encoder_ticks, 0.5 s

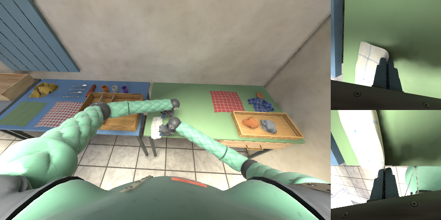R joints 16 28 -54 111 43 -73 58, 526 32 833, 2 45 -89, -4 -89 -45, 2. L joints 55 18 -92 85 48 -101 69, 696 25 832, 2 45 -89, -4 -89 -45, 2. Torso joints 916. Base. Head 0 52. Camera 139 -1 1667, 61 0 -79, 0 -100 0
2233,2369,1432,3309,2539,1217,2710,2,2678,2255,1007,3015,2592,901,2837,2,916,0,0,2048,2049,2640

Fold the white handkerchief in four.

2194,2422,1470,3312,2622,1313,2633,0,2684,2181,975,2946,2580,846,2855,0,916,0,0,2048,2050,2640
